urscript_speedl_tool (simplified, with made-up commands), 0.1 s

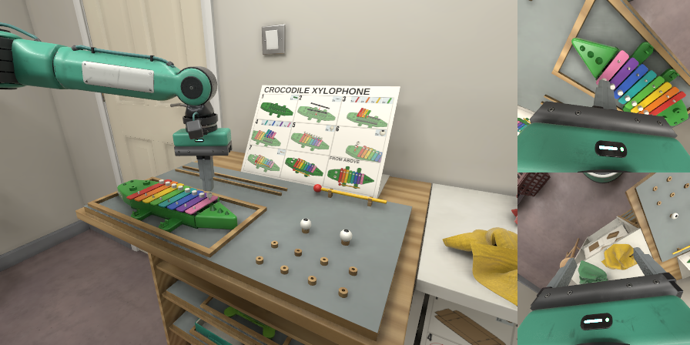R 317 55 213, 0 100 0, -57 0 82, 110. L -120 246 572, 0 100 0, -99 0 10, 0. Base. Camera 336, -1 36 93, 100 4 0

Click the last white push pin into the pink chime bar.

right: speedl(in_tool([0.000, 0.000, 0.000, 0.00, 0.00, 0.00]), a=5)
right: rq_move(0)
left: speedl(in_tool([-0.001, 0.002, 0.029, 0.00, 0.00, 0.00]), a=5)
left: rq_move(255)
set_base([0.000, 0.000, 0.00])
